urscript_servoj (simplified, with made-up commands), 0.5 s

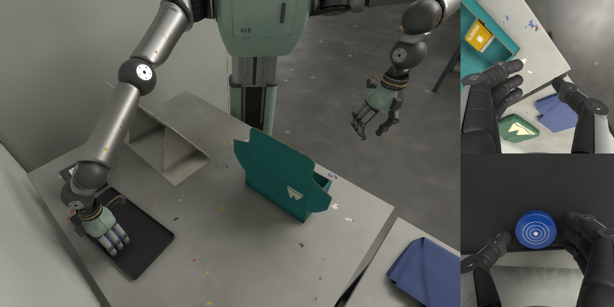R joints 76 25 -137 18 -52 42 51, 640 -498 828, -1 -1 -100, 61 79 -1, 75, tips 0 -47 145, 23 45 147, 0 45 147, -23 46 147. L joints 119 67 -117 128 -77 6 61, 433 308 1056, 9 -8 -99, -3 100 -8, 40, tips 0 30 145, 23 -28 146, 0 -28 146, -23 -28 146. Torso joints 816. Base. Camera 1036 -111 1583, -71 -1 -71, 1 100 -3
right: servoj([1.3197, 0.4368, -2.3887, 0.3170, -0.9159, 0.7250, 0.8958])
right: rq_move(104)
right: set_thumb([0.000, -0.047, 0.145])
right: set_index([0.023, 0.045, 0.147])
right: set_middle([0.000, 0.045, 0.147])
right: set_ring([-0.023, 0.046, 0.147])
left: servoj([2.0723, 1.1736, -2.0473, 2.2271, -1.3358, 0.1065, 1.0651])
left: rq_move(174)
left: set_thumb([0.000, 0.030, 0.145])
left: set_index([0.023, -0.028, 0.146])
left: set_middle([0.000, -0.028, 0.146])
left: set_ring([-0.023, -0.028, 0.146])
set_torso([0.816])
set_base([0.000, 0.000, 0.0000])

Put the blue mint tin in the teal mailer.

right: servoj([1.3229, 0.4461, -2.3575, 0.3299, -0.9354, 0.6966, 0.8749])
right: set_ring([-0.023, 0.045, 0.147])
left: rq_move(173)
left: set_thumb([0.000, 0.030, 0.144])
set_base([0.000, 0.000, 0.0002])
